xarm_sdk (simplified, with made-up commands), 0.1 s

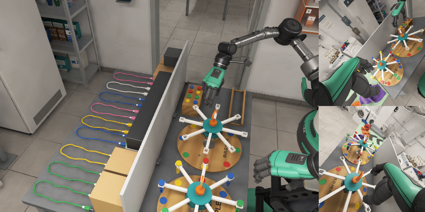R 478 -92 269, 0 3 -100, 28 96 3, 73, tips 15 5 124, 24 92 126, 6 93 125, -10 40 67, -21 39 60. L 267 356 417, 0 0 -100, -94 35 0, 53, tips 15 -13 124, 21 -81 126, 4 -81 125, -12 -82 122, -28 -83 109. Base. Camera 451 790 1023, 22 -70 -68, -96 -29 -1
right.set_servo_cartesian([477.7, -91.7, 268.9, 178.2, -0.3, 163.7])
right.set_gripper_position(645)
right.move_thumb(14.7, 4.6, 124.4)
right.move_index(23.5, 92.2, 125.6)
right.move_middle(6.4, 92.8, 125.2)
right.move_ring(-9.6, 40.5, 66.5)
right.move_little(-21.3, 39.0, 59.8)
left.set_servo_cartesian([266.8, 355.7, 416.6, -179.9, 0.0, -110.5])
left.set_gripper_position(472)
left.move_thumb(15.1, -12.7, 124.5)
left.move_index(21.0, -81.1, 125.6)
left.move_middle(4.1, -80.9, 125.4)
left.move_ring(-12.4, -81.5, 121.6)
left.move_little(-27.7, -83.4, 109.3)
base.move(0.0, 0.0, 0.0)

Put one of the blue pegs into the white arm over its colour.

right.set_servo_cartesian([507.1, -142.4, 248.6, 178.6, 0.0, 159.2])
right.set_gripper_position(445)
right.move_thumb(14.7, 18.6, 124.4)
right.move_index(23.6, 81.2, 125.6)
right.move_middle(6.4, 80.8, 125.2)
right.move_ring(-9.7, 40.5, 66.4)
right.move_little(-21.5, 39.2, 59.4)
left.set_servo_cartesian([266.9, 355.1, 416.9, -179.9, 0.0, -110.5])
left.set_gripper_position(474)
left.move_thumb(15.3, -12.3, 124.5)
left.move_index(20.9, -80.8, 125.6)
left.move_middle(4.2, -81.1, 125.3)
left.move_ring(-12.4, -81.8, 121.7)
left.move_little(-27.7, -83.7, 109.2)
base.move(0.0, -0.1, 0.0)
